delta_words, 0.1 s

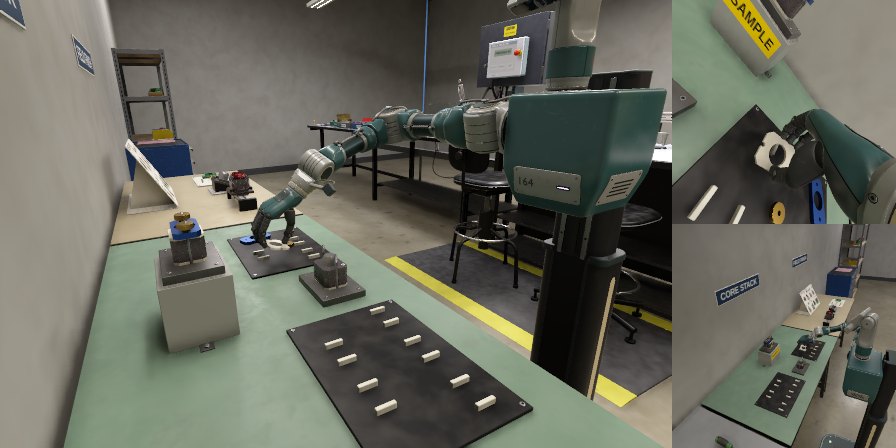R -171 338 922, -19 98 9, -82 -11 -56, 43, tips 14 18 124, 21 76 125, 4 77 125, -13 72 122, -28 72 109. Base. Camera 390, -1 31 95, 100 3 0

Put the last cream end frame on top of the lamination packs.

R right 7 up 40 near 10 tipaway 1 cw 1 tipright 2 close 15t501516497i500491499m500495499r500499500l500500500 B500500500
